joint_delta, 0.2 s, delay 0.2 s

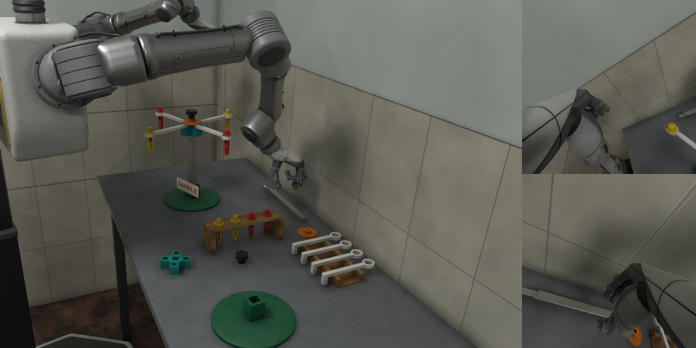R joints 97 35 -125 83 -122 45 -58, 705 -164 106, 7 8 -99, 90 -43 3, 35, tips 14 25 134, 25 76 136, 7 76 135, -11 43 71. L joints 68 62 -44 119 62 -93 64, 659 232 432, 0 0 -100, -100 0 0, 104, tips 9 10 133, 25 -112 135, 7 -113 135, -11 -113 131. Torso joints 767. Base. Camera -199 -1175 705, 57 72 -39, 80 -60 5

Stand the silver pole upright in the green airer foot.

R448426493343568409275501t500500500m500500500r500500500 L500500500502500500501500 B500500500
